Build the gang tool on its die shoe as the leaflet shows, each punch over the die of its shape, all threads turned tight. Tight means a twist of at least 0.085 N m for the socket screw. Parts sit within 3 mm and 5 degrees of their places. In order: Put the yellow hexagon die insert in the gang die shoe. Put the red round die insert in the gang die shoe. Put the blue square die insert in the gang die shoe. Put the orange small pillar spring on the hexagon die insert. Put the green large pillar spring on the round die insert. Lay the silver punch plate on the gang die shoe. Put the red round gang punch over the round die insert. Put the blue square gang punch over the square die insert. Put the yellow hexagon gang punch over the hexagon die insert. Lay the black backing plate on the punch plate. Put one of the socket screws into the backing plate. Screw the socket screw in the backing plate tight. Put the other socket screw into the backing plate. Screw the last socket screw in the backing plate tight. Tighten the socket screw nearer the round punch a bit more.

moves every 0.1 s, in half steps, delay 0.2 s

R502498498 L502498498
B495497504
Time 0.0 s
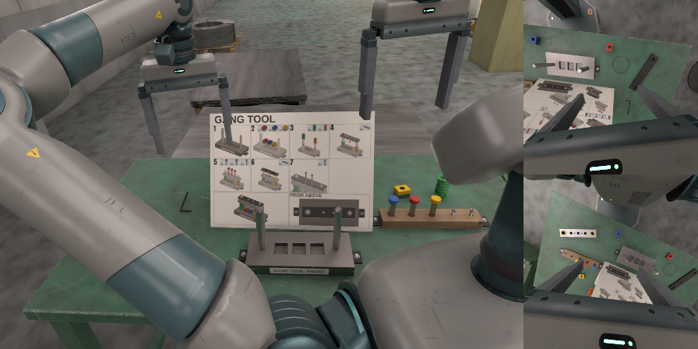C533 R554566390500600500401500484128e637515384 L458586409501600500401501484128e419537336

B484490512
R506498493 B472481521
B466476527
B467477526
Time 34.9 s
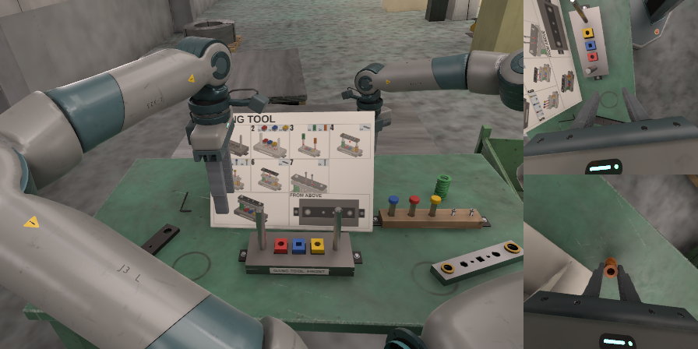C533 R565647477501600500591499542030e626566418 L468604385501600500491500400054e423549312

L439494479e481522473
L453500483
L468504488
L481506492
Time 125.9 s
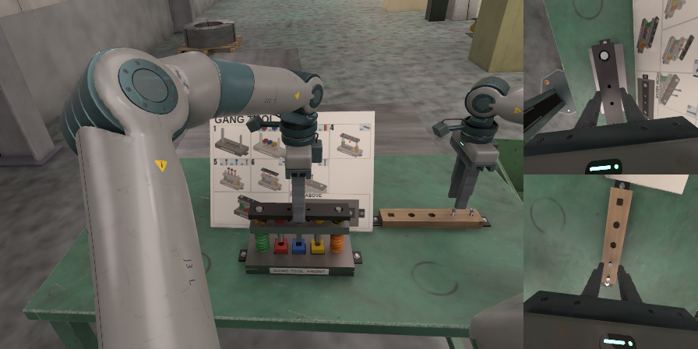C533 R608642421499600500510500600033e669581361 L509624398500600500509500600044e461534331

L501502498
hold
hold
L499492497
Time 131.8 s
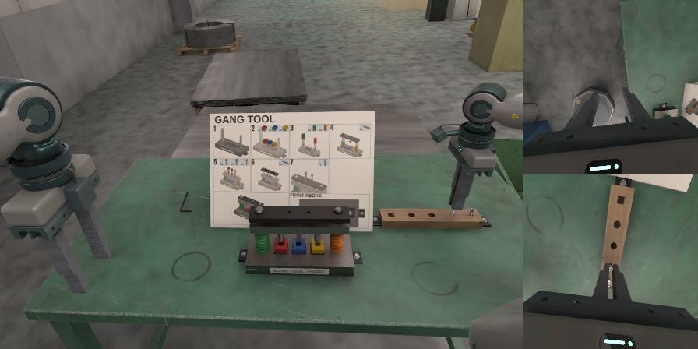C533 R608641421500600500509500600009e669580362 L424604344500600500509500600057e391552267

R436382484500452500500e447444521 L501500498
R414396479500436500500e435446528
R395418473500422500500
R382440469500412500500
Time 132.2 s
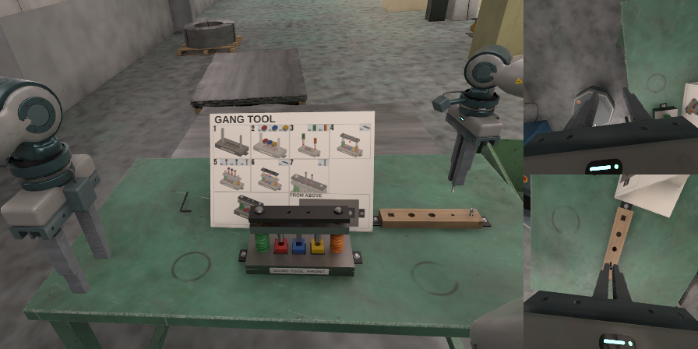C533 R600621419500600500489500599009e661570364 L424604344500600500509500600057e391552267

R372462468500404500500
R368478467500400500500
R364488467500398500500e401486542
R364490467500398500500e397488539
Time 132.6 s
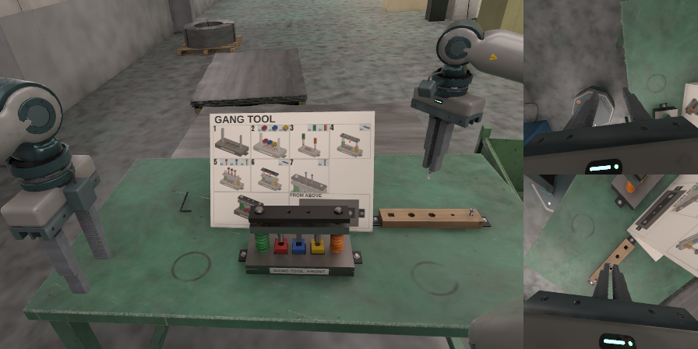C533 R580611415500600500440500580009e647565371 L424604344500600500509500600057e391552267

R364492465499398502500e392488535
R364492465499398502500
R364494465499398502500
R366494466500398500500e379498525
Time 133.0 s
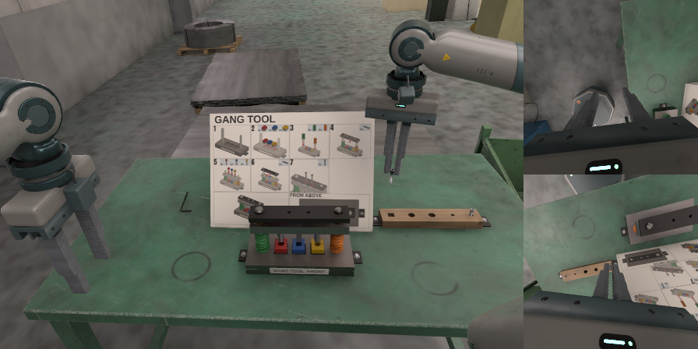C533 R556610410500600500405500531009e629563378 L424604344500600500509500600057e391552267

R366494466500398500500e379482512
R368494467499400502500e379482506
R377494470501406503500e386492504
R387498473501414503500e390506503
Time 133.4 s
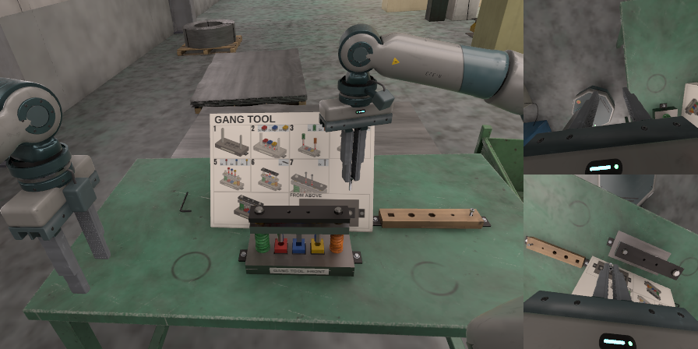C533 R532609405501600499404501471009e608560381 L424604344500600500509500600057e391552267

R403502476501424503500e403512501
R417504478501434503500
R435508481500448500500
R452512487500462500500
